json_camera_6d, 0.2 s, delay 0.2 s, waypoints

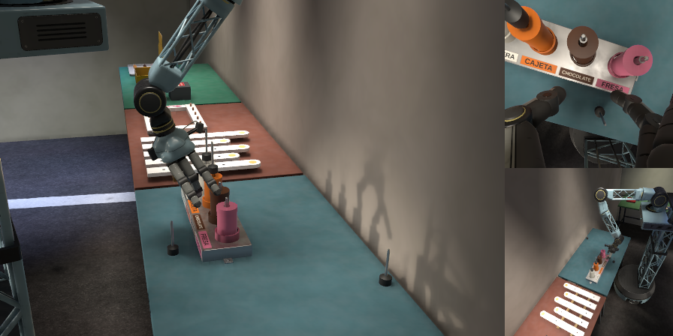R -172 47 1554, 32 82 48, 47 31 -83, 69, tips 0 -48 176, 30 125 157, 0 45 178, -30 124 157. Camera 1576, 1 -93 -37
{"arm": {"position": [-0.172, 0.047, 1.554], "rotation": [0.824, -0.488, 0.286, 0.470, 0.308, -0.827], "gripper": 0.069, "thumb": [0.000, -0.048, 0.176], "index": [0.030, 0.125, 0.157], "middle": [0.000, 0.045, 0.178], "ring": [-0.030, 0.124, 0.157]}}

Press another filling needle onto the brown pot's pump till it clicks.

{"arm": {"position": [-0.186, 0.085, 1.522], "rotation": [0.799, -0.504, 0.327, 0.516, 0.296, -0.804], "gripper": 0.070, "thumb": [0.000, -0.048, 0.176], "index": [0.030, 0.125, 0.157], "middle": [0.000, 0.045, 0.178], "ring": [-0.030, 0.125, 0.157]}}
